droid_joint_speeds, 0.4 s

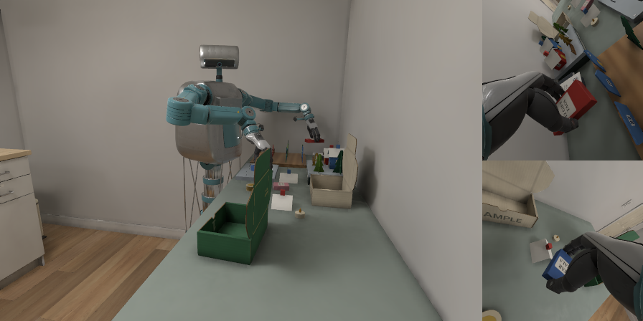R joints 66 71 -75 129 38 -88 93, 431 -342 143, 0 0 -100, 83 -55 0, 66, tips 16 11 124, 20 93 127, 4 90 125. L joints 54 73 -51 83 104 -57 -64, 508 452 155, 21 14 -97, -54 84 0, 53, tips 15 -12 124, 22 -79 125, 4 -80 125. Torso joints 370. Base. Camera 783 -1337 412, -40 89 -23, 91 41 1

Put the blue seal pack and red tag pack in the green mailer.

[0.00, 0.00, 0.00, 0.00, 0.00, 0.00, 0.00, 0.47, 0.000, 0.000, 0.000, 0.000, 0.000, 0.000, 0.000, 0.000, 0.000, 0.05, 0.16, 0.12, 0.62, 0.19, -0.32, -0.12, 0.60, 0.000, 0.000, 0.000, 0.000, 0.000, 0.000, 0.000, 0.000, 0.000, 0.000, 0.000, 0.000, 0.000]
